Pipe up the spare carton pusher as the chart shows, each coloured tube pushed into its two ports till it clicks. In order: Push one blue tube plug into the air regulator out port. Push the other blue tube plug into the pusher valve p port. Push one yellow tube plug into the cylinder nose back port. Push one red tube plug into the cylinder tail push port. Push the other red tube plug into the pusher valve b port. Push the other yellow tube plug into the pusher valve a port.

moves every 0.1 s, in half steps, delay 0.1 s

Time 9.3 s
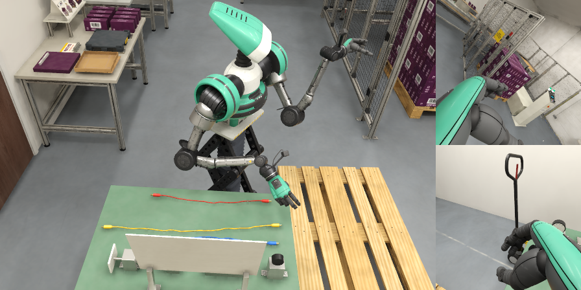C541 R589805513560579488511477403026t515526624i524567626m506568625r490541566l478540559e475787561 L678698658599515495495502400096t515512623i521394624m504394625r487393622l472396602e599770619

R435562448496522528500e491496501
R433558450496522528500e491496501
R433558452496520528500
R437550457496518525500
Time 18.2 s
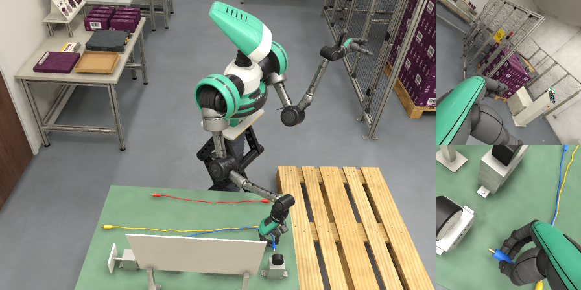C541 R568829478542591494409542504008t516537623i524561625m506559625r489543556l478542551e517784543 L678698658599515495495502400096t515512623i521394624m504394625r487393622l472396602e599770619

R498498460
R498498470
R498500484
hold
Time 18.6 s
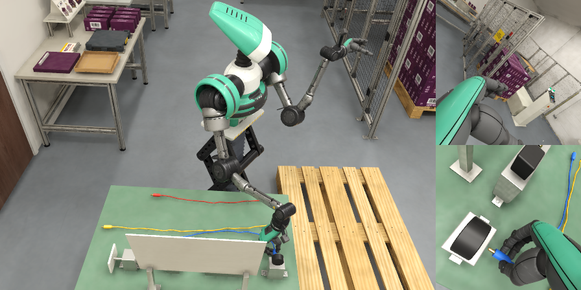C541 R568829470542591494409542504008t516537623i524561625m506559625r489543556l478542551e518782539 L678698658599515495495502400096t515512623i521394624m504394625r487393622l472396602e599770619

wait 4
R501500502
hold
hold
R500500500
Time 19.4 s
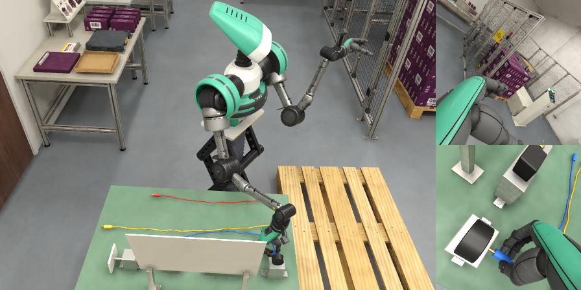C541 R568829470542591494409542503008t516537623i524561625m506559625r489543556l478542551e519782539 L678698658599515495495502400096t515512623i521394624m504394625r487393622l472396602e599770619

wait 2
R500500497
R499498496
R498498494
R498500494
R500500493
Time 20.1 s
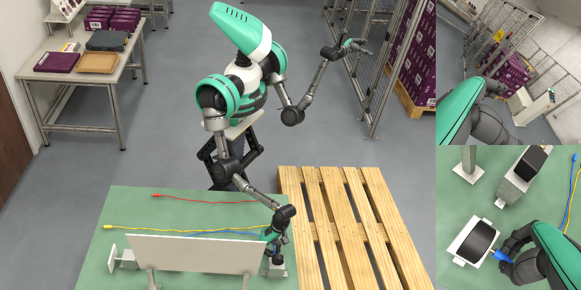C541 R568829469542591494409542504008t516537623i524561625m506559625r489543556l478542551e519781538 L678698658599515495495502400096t515512623i521394624m504394625r487393622l472396602e599770619

R500498493
R500498493
R499500491
hold
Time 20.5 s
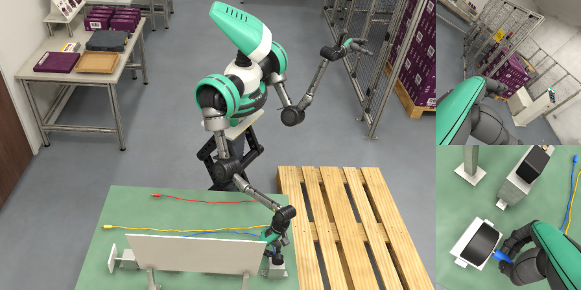C541 R568829468542591494409542503008t516537623i524561625m506559625r489543556l478542551e519780537 L678698658599515495495502400096t515512623i521394624m504394625r487393622l472396602e599770619

hold
R499498496t505525489i498486495
hold
hold
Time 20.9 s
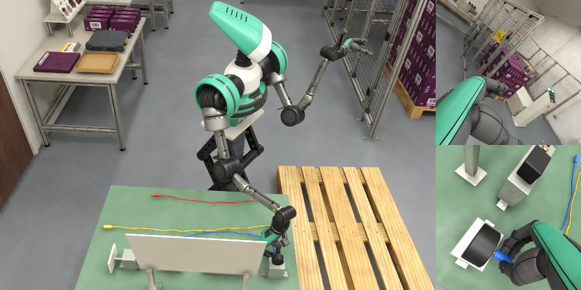C541 R568829468542591494409542503008t516537623i524560625m506559625r489543556l478542551e519780537 L678698658599515495495502400096t515512623i521394624m504394625r487393622l472396602e599770619

R500498493
R500496490
R501496487
R499498488
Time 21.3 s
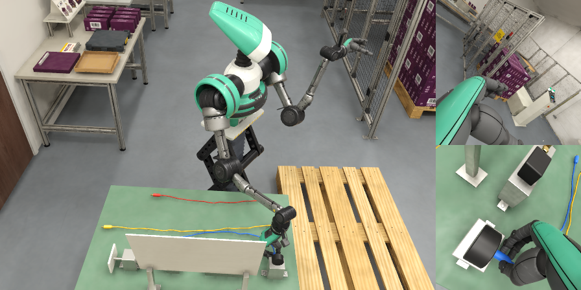C541 R568829467542591494409542504008t516537623i524560625m506559624r489543556l478542551e520780536 L678698658599515495495502400096t515512623i521394624m504394625r487393622l472396602e599770619

R499498488497500500500
R499498486
R499498486
R501498484
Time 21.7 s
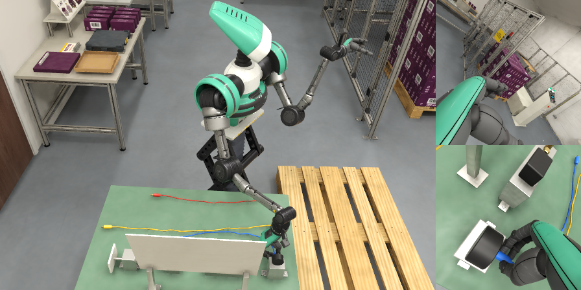C541 R567829466542591494409542503008t515537623i524560625m506559625r489543556l478542551e520779536 L678698659599515495495502400096t515512623i521394624m504394625r487393622l472396602e599770619

R500498483t507525488i497486494
R500498483
R500496483
R501498484
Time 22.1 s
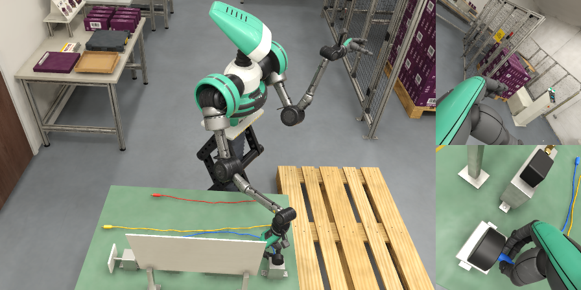C541 R567829465542591494409542503008t515537623i524560625m506559624r489543556l478542551e520779535 L678698659599515495495502400096t515512623i521394624m504394625r487393622l472396602e599770619

R499498486
R499496486
hold
R498496484
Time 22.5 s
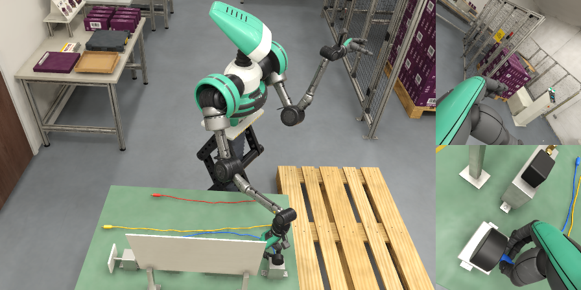C541 R568829465542591494409542503008t515537623i524560625m506559624r489543556l478542551e520779535 L678698659599515495495502400096t515512623i521394624m504394625r487393622l472396602e599770619

hold
R500496483
R499496481
hold
Rt504526489m500488494
hold
R499496488
R499496498
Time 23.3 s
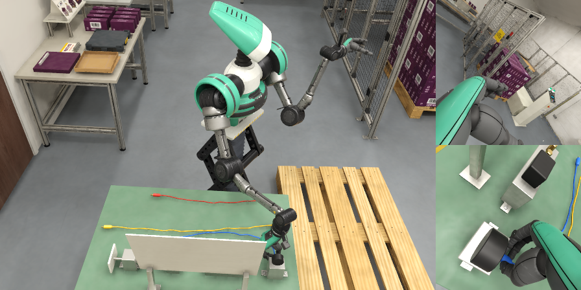C541 R567829465542591494409542503008t514537623i523560625m506559624r489543556l478542551e521778535 L678698659599515495495502400096t515512623i521394624m504394625r487393622l472396602e599770619

R501498504
R501498509
R501498509
R500498507
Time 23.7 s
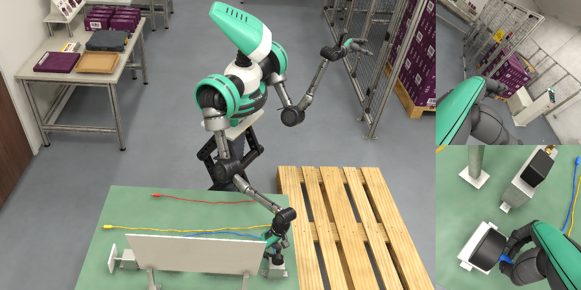C541 R568829465542590493410542503008t516537623i524560625m506559624r489543556l478542551e520780536 L679698657599515495495502400096t515512623i521394624m504394625r487393622l472396602e599770619

Rt502525488
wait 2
R500498503t500513496i499493498m499494498
R500498500t500500501i500499500m500499500
Rt500499500i500501500m500501500
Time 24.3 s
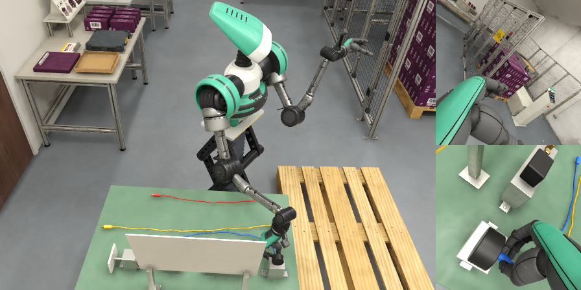C541 R567829465542590493409542503009t515536624i524561625m506559625r489543556l478542551e520780536 L678698658599515495495502400096t515512623i521394624m504394625r487393622l472396602e599770619

Rt500499500i500502500m500502500
Rt500499499i500502499m500502499
R501498502t500498499i500502499m500502499
R496484508t500492500i500506500m500506500r500498503l501498502
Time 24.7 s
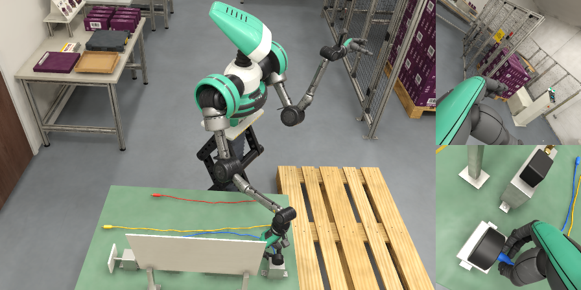C541 R568829466542590493410542503013t516534624i524563625m506562625r489543556l478542551e520780536 L678698658599515495495502400096t515512623i521394624m504394625r487393622l472396602e599770619

R491466514500498500500i499506501m500506501r501497504l500499503
R488450524497490502500i499503501r500498506l501498506e475510506
R491440531492480506500l500499503e466512508
R495442541488472507500r500500502
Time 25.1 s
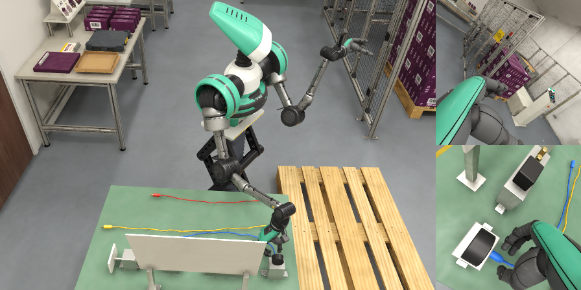C541 R566821469542591493409542498026t516527624i524569626m506568625r490540561l478540555e515782538 L679698658599515495495502400096t515512623i521394624m504394625r487393622l472396602e599770619

R499448543486468508500r500500502l500500502e451510501
R503460548486466508500t499499501e422488471
R502470553486466508500r500500502e411472456
R499480560486466508500r500500502l500500502e422472468
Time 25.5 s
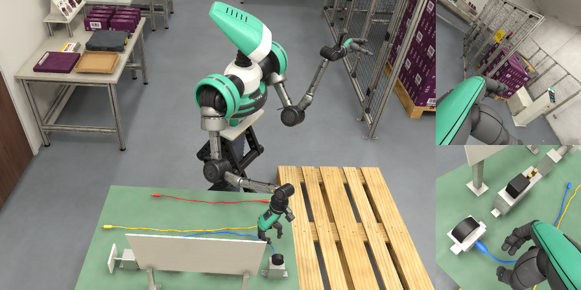C541 R566812476539592492410536477027t515526624i524568626m506568625r490540563l478540557e506782537 L679698658599515495495502400096t515512623i521394624m504394625r487393622l472396602e599770619

R500486564488466507500r500500502e445486488
R502490568489466508500e458496501
R502492568487464509500l501499501e464498504
R504494566486464508500e466496505
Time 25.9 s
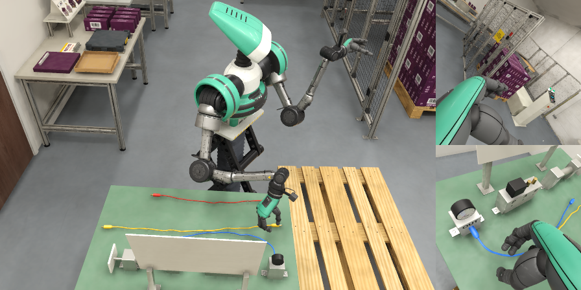C541 R566809491535593492417526450027t515526625i524568626m506568625r490540566l478540559e492779533 L678698658599515495495502400096t515512623i521394624m504394625r487393622l472396602e599770619

R503496565486466508500e468494504
R502496563486466508500e474494502
R501496559488468507500e477494499
R501500542492480503500e484496499
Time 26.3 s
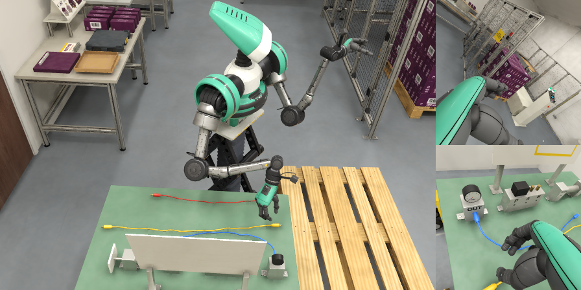C541 R566808504531594489431515429027t515526625i524568626m506568625r490540566l479539560e486777534 L678698658599515495495502400096t515512623i521394624m504394625r487393622l472396602e599770619

R500500517497492502500e494498499
hold
R502500499
hold
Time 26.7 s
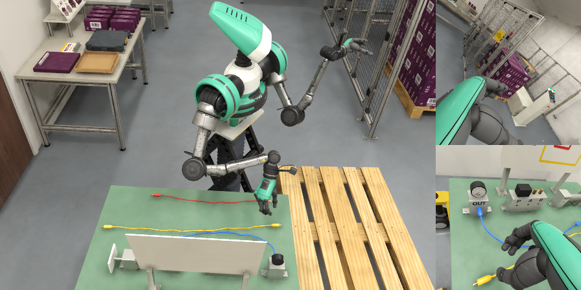C541 R566808508531595489435512425027t515526625i524568626m506568625r490540566l479539560e485777534 L678698658599515495495502400096t515512623i521394624m504394625r487393622l472396602e599770619

B500500498
B498498489
B496496476
B494493462
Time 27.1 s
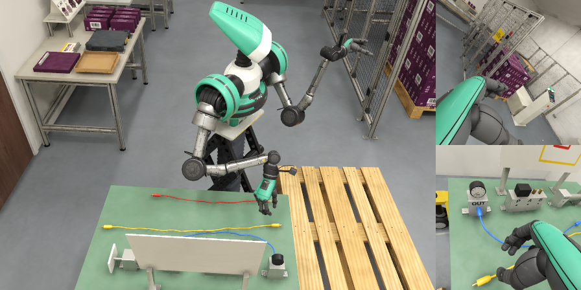C541 R564808507530595488434512426027t515526625i524568626m506568625r490540566l479539560e482777535 L679698655599516493493502400096t515512623i521394624m504394625r487393622l472396602e597770617

B493492450
B491490439
B489489430
B488487423
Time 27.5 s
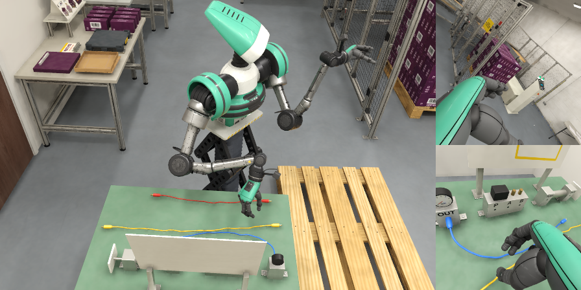C541 R541808503528595484423512437027t515526625i524568626m506568625r490540566l479539560e463777544 L677698632596515479478502402096t515512623i521394624m504394625r487393622l472396602e590770606

B487487419
B487487419
B488487421
B489488425
